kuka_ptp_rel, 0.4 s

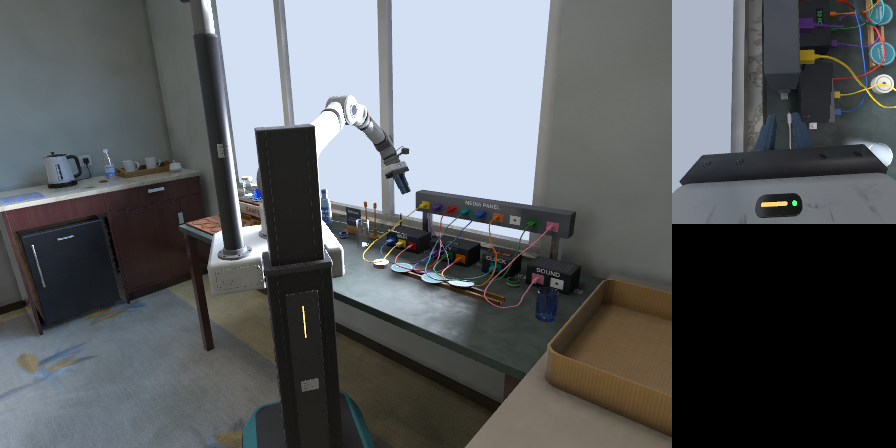R joints 44 60 60 -30 69 115, 478 -551 213, -40 -27 -88, -57 82 0, 22. Torso joints 584. Base. Camera -1116 99 615, 93 -20 -30, -23 -97 -6

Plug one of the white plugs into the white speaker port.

PTP_REL {A1 0.48, A2 8.53, A3 -2.26, A4 -1.39, A5 -5.21, A6 3.68}
